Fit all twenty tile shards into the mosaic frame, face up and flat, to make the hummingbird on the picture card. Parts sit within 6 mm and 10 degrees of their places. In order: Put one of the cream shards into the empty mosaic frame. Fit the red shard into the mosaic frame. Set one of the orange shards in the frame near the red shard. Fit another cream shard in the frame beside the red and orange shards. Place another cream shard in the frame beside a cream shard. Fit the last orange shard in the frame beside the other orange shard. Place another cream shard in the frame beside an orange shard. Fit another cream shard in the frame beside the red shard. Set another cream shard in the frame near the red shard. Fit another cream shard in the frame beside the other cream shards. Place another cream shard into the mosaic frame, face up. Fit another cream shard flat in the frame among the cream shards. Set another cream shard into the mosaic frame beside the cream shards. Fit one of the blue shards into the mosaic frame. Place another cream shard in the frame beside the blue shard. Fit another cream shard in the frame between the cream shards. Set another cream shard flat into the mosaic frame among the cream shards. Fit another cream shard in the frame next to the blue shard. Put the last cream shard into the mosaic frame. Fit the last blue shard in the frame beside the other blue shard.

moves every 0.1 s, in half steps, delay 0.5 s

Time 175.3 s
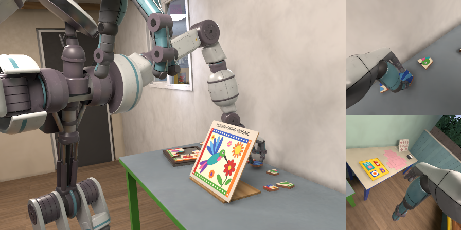C510 R484502352500600500575500434119t521486652i530630654m506630655e370507340 L599625605503600491403500474018t521468653i523413655m509446584e537464595

hold
hold
L496490507500498500500
L490478518500492500500
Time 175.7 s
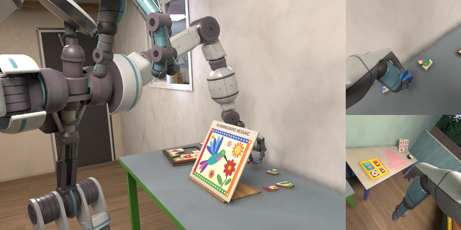C510 R484503352500600500575500434119t521486652i530630654m506630655e370507340 L599623605502600491403500474018t521468653i523413655m509446580e537463593

L476464542500482500500e495470476
L460460569500472500500e494466474
L445468588500464500500e494474480
L434482600500458500500e505490479
L427494604500454500500e519506470
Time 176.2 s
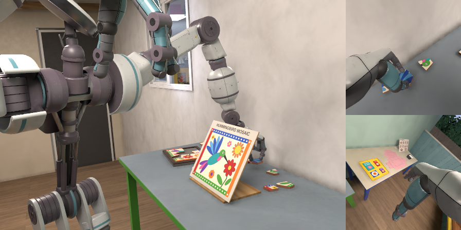C510 R484503352500600500575500434119t521486652i530630654m506630655e370507340 L598622606503600491404500473018t521468653i523413655m509445579e536461593

L425498602500454500500e523514472
L420500597500454500500e527522471
L417500594500452500500e532530468
L412500591502452500500e536538467
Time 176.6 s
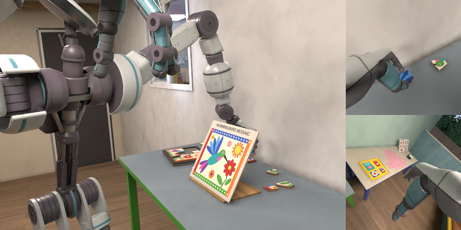C510 R484503352500600500575500434119t521486652i530630654m506630655e370507340 L591615619505599491410500456018t521468653i523413655m509445579e535456589

L407500585502454500500e535542473
L403500583502454500500e537550474
L400502580502452500500e536558477
L399502575502452500500e527554492
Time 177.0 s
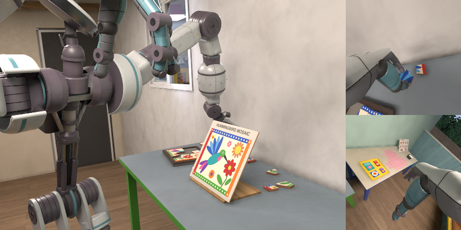C510 R484503352500600500575500434119t521486652i530630654m506630655e370507340 L573614643509599492433500426018t521468653i523413655m509445579e540459583

L398502571500454500500e517544506
L395502566500454500500e513548513
L394506560502456500500e507542522
L407514548502464500500e504540526
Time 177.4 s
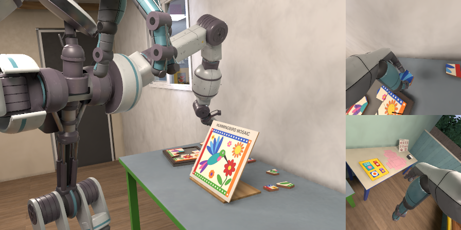C510 R484502352500600500575500434119t521486652i530630654m506630655e370507340 L555614659511599494458500409018t521468653i523413655m509445579e545465580

L424524536502470500500e504548526
L450530523502480502500e506544518
L473530512502488502500e506534512
L488524506
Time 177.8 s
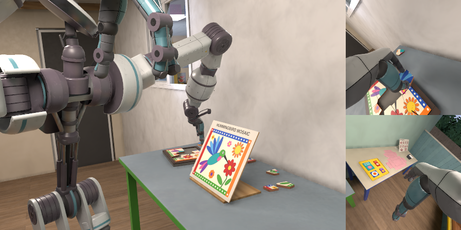C510 R484502352500600500575500434119t521486652i530630654m506630655e370507340 L531615676513599499496499400018t521468653i523413655m509445579e549477583

L498516502
hold
L498502500
hold
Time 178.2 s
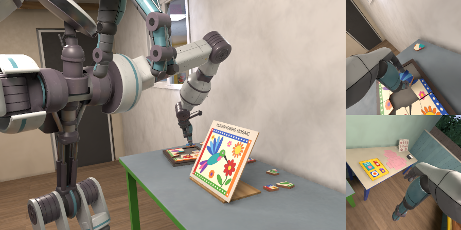C510 R484503352500600500575500434119t521486652i530630654m506630655e370507340 L517619683514599502514500401018t521467653i523413655m509445579e549484587

hold
hold
L500504498498500500500
L500510498
